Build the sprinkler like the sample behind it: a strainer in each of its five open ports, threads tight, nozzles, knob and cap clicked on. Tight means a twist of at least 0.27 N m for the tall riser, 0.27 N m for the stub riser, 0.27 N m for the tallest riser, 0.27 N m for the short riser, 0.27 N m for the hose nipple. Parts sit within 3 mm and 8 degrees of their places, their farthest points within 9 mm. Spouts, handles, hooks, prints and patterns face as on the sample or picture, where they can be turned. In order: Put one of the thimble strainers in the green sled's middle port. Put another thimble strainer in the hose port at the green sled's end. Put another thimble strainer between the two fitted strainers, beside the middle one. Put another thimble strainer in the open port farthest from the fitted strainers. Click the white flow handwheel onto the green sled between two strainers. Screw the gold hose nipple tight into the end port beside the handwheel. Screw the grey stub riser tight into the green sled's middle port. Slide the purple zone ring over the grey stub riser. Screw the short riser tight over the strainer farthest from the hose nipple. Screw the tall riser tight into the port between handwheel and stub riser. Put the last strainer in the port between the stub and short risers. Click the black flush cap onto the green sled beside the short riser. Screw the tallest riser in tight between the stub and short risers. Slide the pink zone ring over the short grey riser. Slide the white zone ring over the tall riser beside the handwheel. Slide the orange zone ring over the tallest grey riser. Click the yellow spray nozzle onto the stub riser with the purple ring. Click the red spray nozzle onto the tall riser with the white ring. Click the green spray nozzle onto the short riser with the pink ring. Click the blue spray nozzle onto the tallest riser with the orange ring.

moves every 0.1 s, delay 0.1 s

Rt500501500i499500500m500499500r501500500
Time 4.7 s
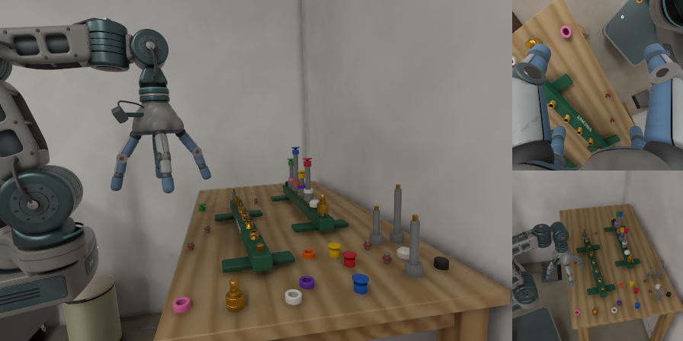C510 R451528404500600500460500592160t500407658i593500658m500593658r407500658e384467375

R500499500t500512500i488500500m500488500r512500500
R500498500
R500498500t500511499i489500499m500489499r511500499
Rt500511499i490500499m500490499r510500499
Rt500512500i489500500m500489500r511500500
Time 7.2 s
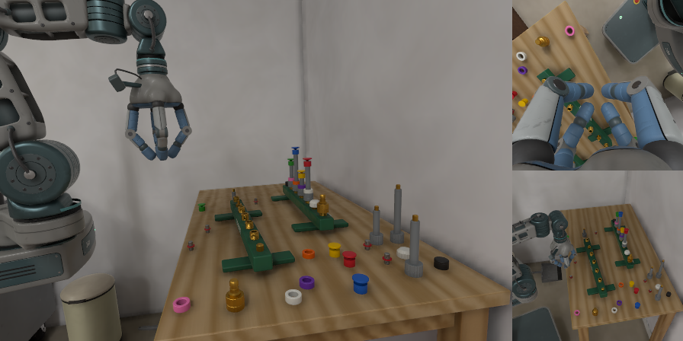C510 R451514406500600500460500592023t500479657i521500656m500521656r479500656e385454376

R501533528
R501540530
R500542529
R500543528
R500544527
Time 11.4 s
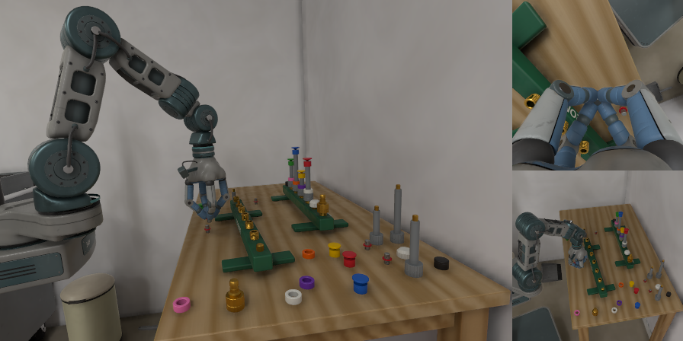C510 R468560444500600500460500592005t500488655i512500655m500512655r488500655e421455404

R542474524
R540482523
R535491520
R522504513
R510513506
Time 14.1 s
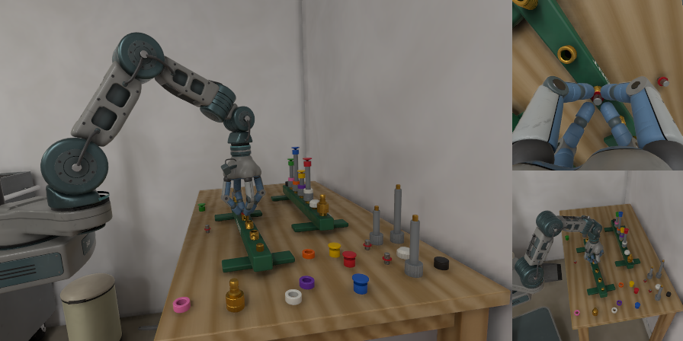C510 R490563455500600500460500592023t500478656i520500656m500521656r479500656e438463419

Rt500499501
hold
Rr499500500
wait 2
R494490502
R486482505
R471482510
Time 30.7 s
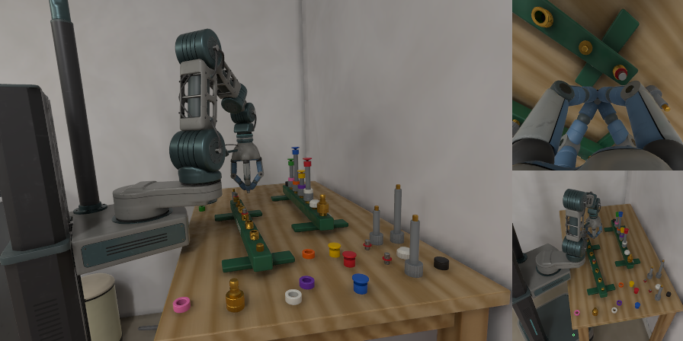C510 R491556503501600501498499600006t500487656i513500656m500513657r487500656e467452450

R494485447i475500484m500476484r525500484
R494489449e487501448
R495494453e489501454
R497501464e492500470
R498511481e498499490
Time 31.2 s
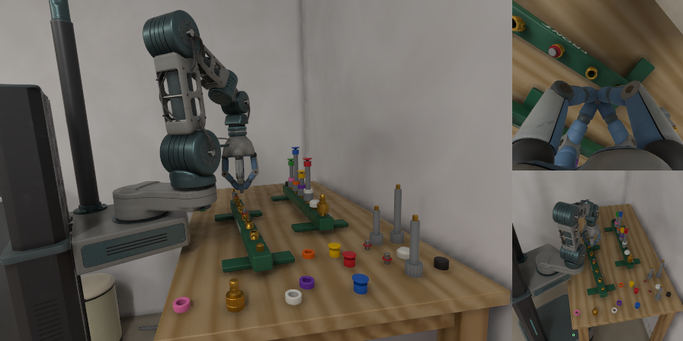C510 R487550477501600501498499600006t500487656i513500656m500512656r488500656e458452421

R499514493
R500508498
hold
hold
hold
R500509500
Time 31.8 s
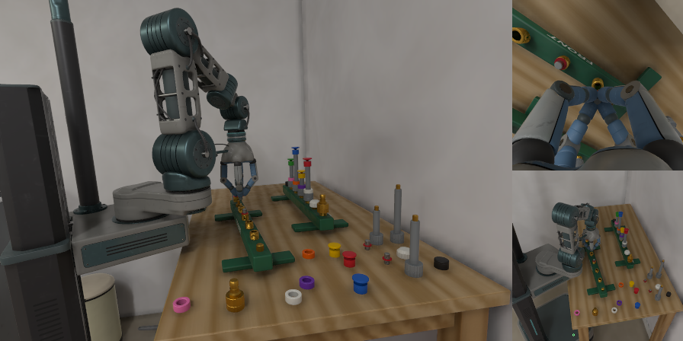C510 R486554473500600500498500600006t500487656i513500656m500512656r488500656e458452419

R500517501
R500517501
R500512500
R500510499i474500483m500476485r526500483
R500509500
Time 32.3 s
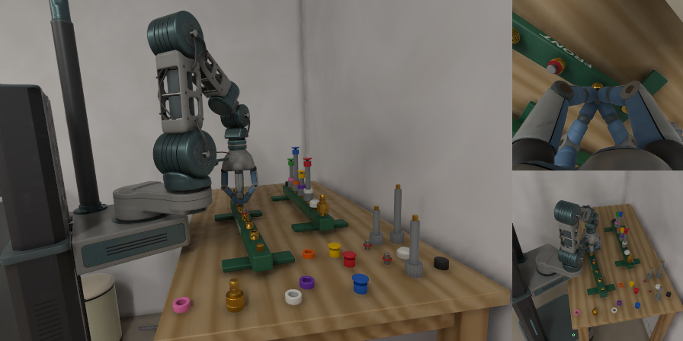C510 R486561474500600500498500600006t500487656i513500656m500512656r488500656e460452423

hold
R500501500
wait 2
Rt500507496i486500492m500488493r514500492
Rt500501500i499500500m500500499r501500500
Rt500498500i502500500m500502500r498500500
Rt500496500i504500500m500504500r496500500
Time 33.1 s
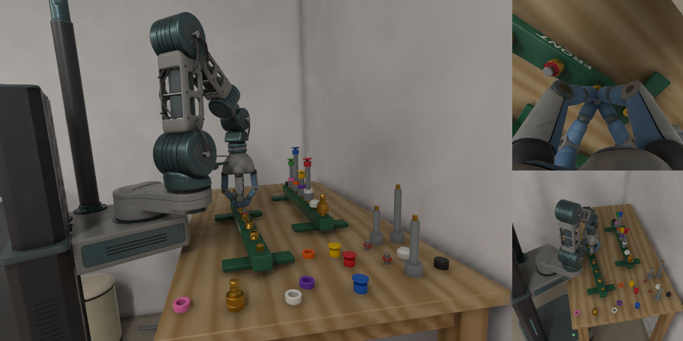C510 R486563474500600500498500600009t500486657i514500657m500514657r486500657e461452425

Rt500491500i509500500m500509500r491500500
Rt500490500i510500500m500510500r490500500
Rt500494501i507500501m500507501
Rr497500501
hold
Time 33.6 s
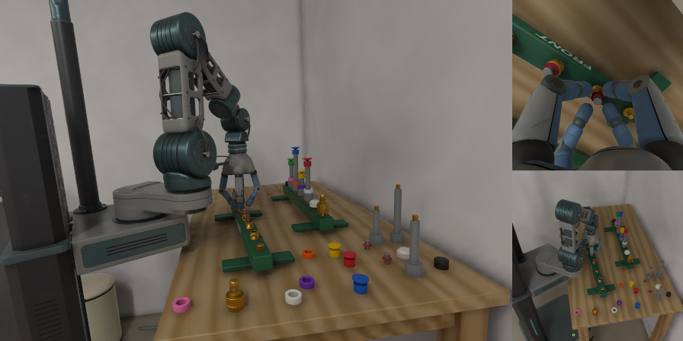C510 R486563474500600500498500600029t500476657i524500658m500524658r476500658e461452425

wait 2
R506489496
R515478492
R528476485
R540481478
R547485475
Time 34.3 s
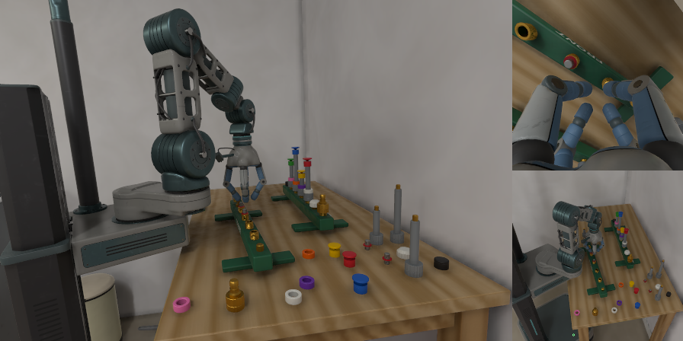C510 R493556470500600500498500600029t500476657i524500658m500524658r476500658e458452420

R548489473
R549493473e515503501
R549495473e520505501
R549498473
R550500474
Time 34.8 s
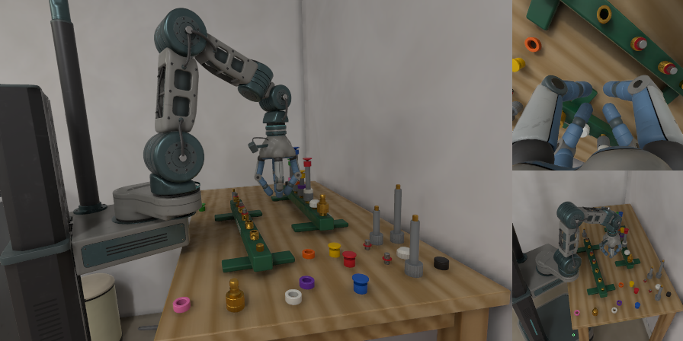C510 R518550454499600500498500600029t500476657i524500658m500524658r476500658e464453420

R550502474
R549503473
R549506474
R549510475
R548514475
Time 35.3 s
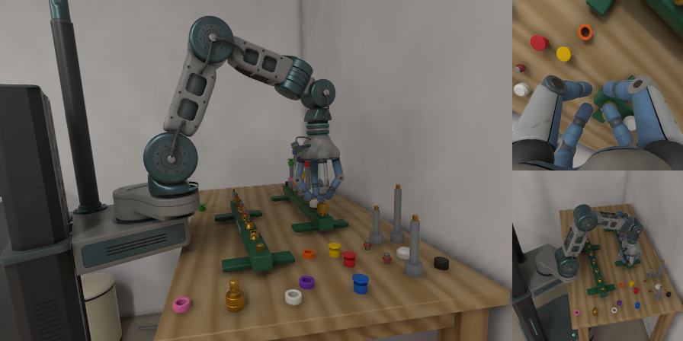C510 R544552438499600500498500600029t500476657i524500658m500524658r476500658e481458420

R546519476
R540527479
R533533484
R519532491
R507527499
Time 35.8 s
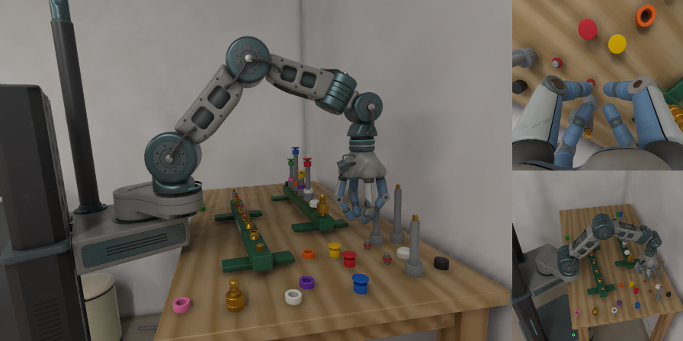C510 R567564424499600500498500600029t500476657i524500658m500524658r476500658e501470419

R501515502
hold
hold
hold
R500508502
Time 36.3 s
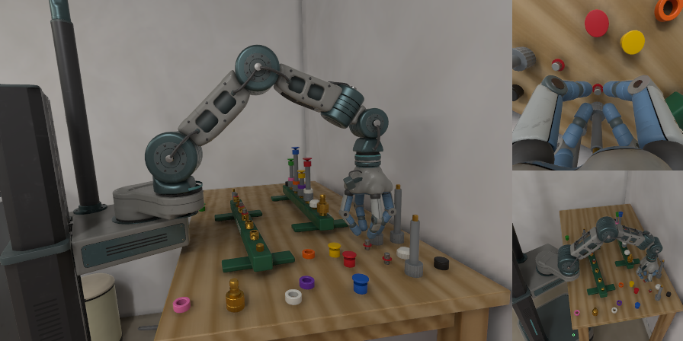C510 R569571423500600500498500600029t500476657i524500658m500524658r476500658e504473419

R500516502
R500518501
R501515500e504509498
R500509500
R500503500
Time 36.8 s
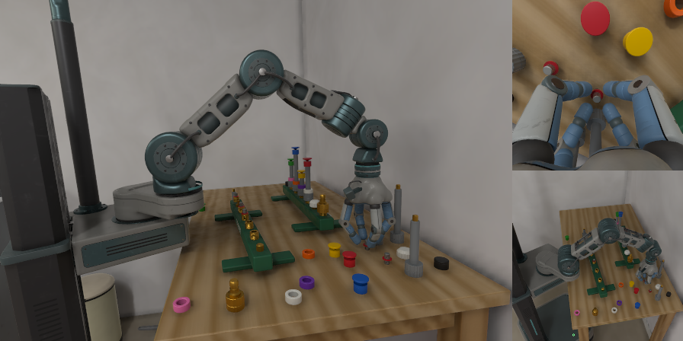C510 R569578424500600500498500600029t500476657i524500658m500524658r476500658e506477419

hold
Rt500506500i494500500m500494500r507500500
Rt500505499i495500498m500495498r505500498
Rt500513494i480500490m500480490r520500490
Rt500505500i495500500m500495500r505500500
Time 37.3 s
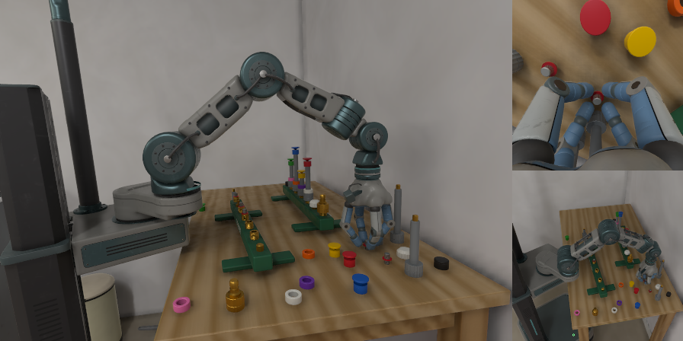C510 R569579424500600500498500600022t500480657i521500657m500521657r480500658e507477419

Rt500501502i500500502m500500502r500500502
Rt500502499i495500498m500496498r506500497
Rt500514490i477500484m500477484r524500483
Rt500528481i460500469m500460469r540500468
Ri461500469m500462470
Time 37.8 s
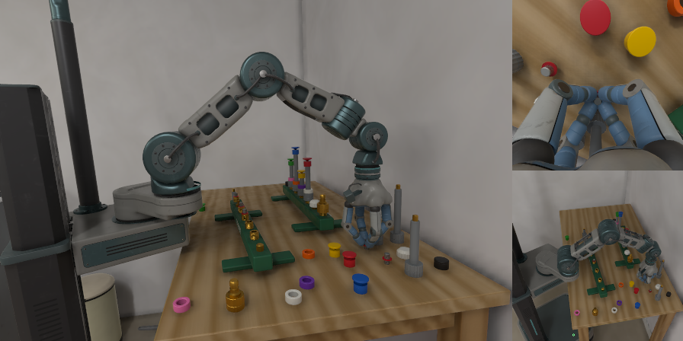C510 R569579424500600500498500600007t500486655i514500655m500513654r487500655e506477419

Rm500463471
Rm500463470
Rr538500469
hold
R499498500
R493489499
R484479498
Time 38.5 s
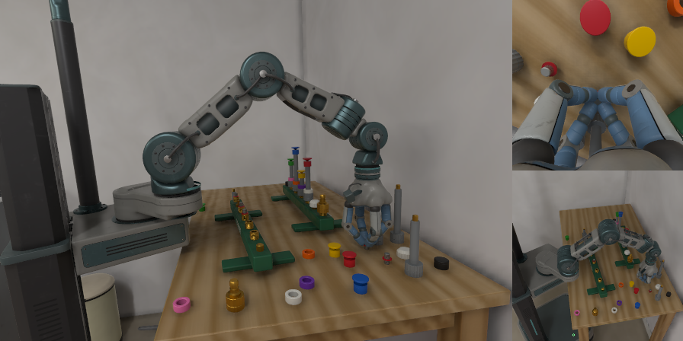C510 R569578424500600500498500600005t500488655i513500655m500512654r489500655e506477419

R470473496
R458473495
R451474494
R449476494
R448478494
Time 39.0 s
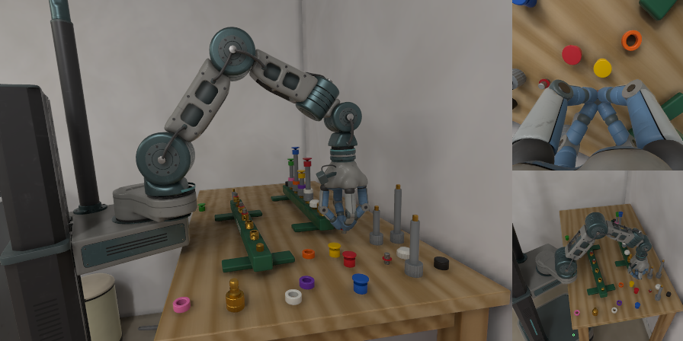C510 R548564422501600500498500600005t500488655i513500655m500512654r489500655e483460414

R448480494
R447481493
R447482493
R447483494
R447486494
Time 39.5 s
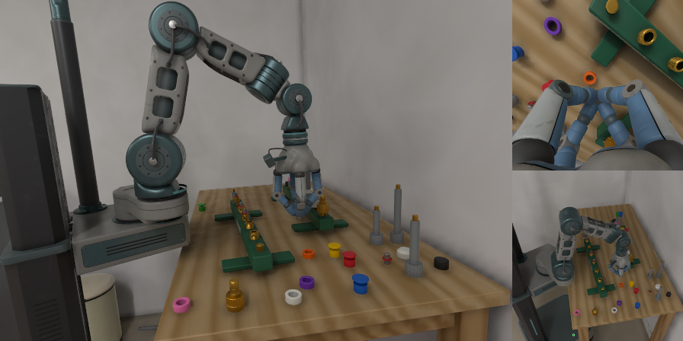C510 R523554420501600500498500600005t500488655i513500655m500512654r489500655e460453409

R449491494
R455496494
R471506497e480500488
R486514499e500499494
R496512500
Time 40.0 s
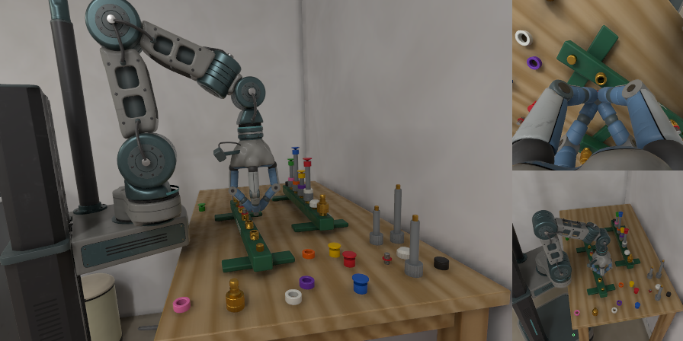C510 R499551418501600500498500600005t500488655i513500655m500512654r489500655e437452402

hold
R500500500
hold
R500502500
R500510500
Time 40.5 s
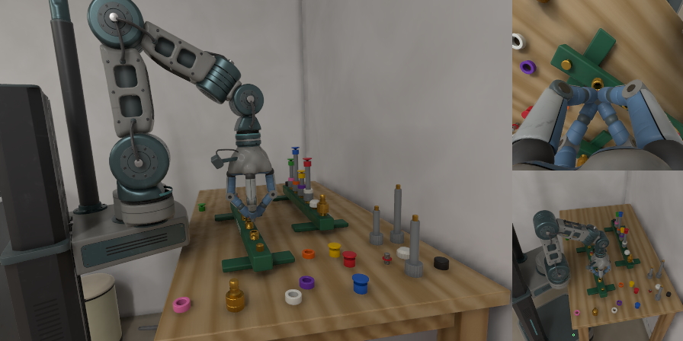C510 R497554418500600500498500600005t500488655i513500655m500512654r489500655e438452402

R500517499t500524484i462500468m500463469r538500468
R500516499
R499512500
R500510501
R500509500e507502499
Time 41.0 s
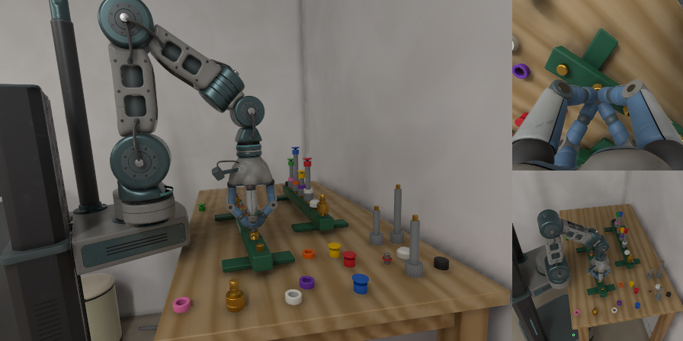C510 R497561418500600500498500600005t500488655i513500655m500512654r489500655e443452403

R499506499
hold
hold
Rt500518489i469500478m500470479r530500478
Rt500506497i489500494m500489494r511500494
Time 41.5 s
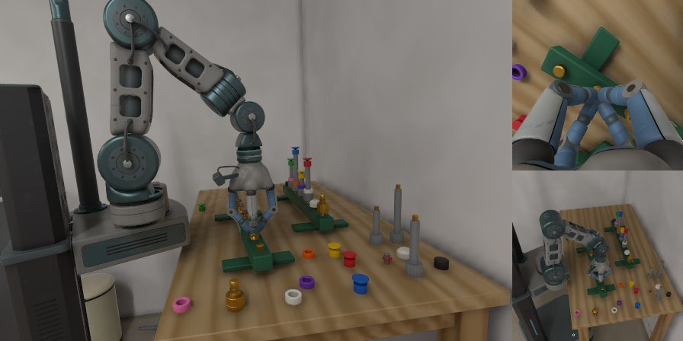C510 R498564418500600500498500600005t500488655i513500655m500512654r489500655e444452403

Rt500499500i501500500m500501500r499500500
Rt500497500i503500500m500503500r497500500
Rt500495500i505500500m500505500r496500500
R500501500
Rt500498500r498500500
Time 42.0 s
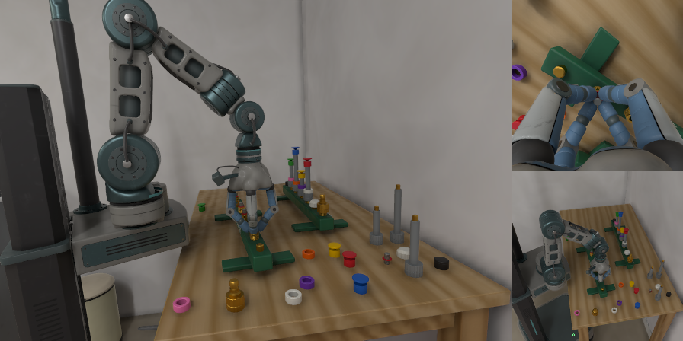C510 R497564418500600500498500600012t500484655i516500655m500516655r485500655e444452403

Ri501500500
hold
Rt500499500i501500500m500501500r497500500
Rt500497501i503500501m500503501r495500501
Rt500496502i504500502m500504502
Rt500496502i504500502m500504502r496500502
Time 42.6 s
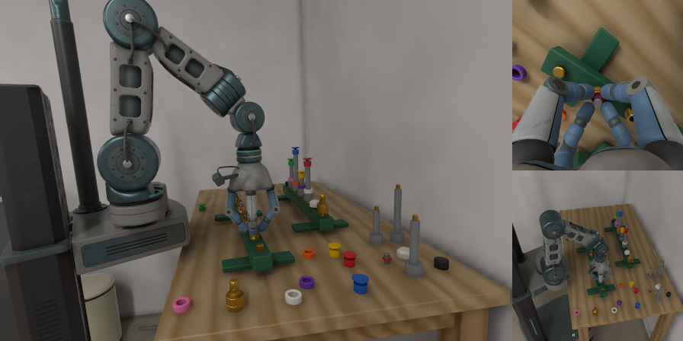C510 R497564418500600500498500600020t500480656i520500656m500519656r480500656e444452403

R501498500t500491501i509500501m500509501r491500501
R505490500t500489501i511500501m500511501r489500501
R513481500500499500500
R528480500m500506500
R542483499500498501500
